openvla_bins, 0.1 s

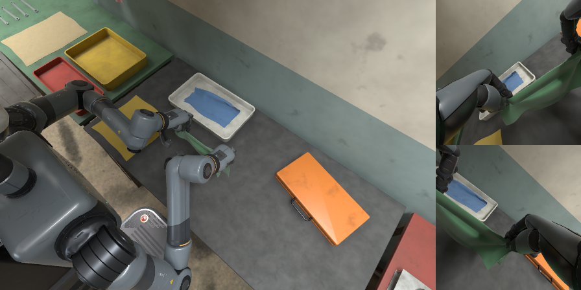R 14 61 892, 7 40 91, 67 -70 25, 0, tips 14 54 121, 25 63 126, 6 70 122, -14 43 56. L -126 -55 946, 9 39 92, -66 71 -25, 0, tips 9 -52 120, 24 -53 126, 6 -70 122, -14 -43 56. Base. Camera 977, 0 -48 -88

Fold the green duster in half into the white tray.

123 122 131 128 128 128 0 128 128 128 128 128 128 128 128 128 128 128 128 123 122 131 128 128 128 0 128 128 128 128 128 128 128 128 128 128 128 128 128 128 128
